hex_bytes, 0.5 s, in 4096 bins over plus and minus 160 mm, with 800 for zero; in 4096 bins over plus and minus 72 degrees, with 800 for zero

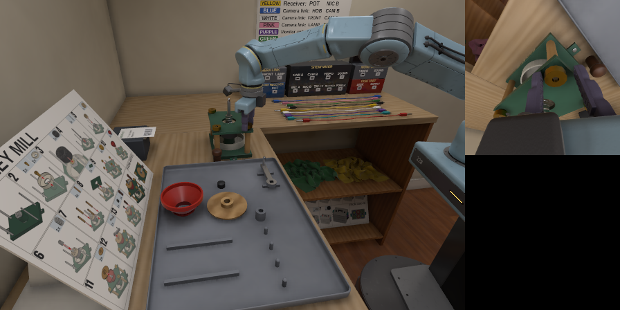R 58 335 784, 0 100 0, -42 0 -91, 39. Camera 451, 0 50 86, 100 0 0

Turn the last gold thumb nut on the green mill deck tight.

73986B8018067FC15273B
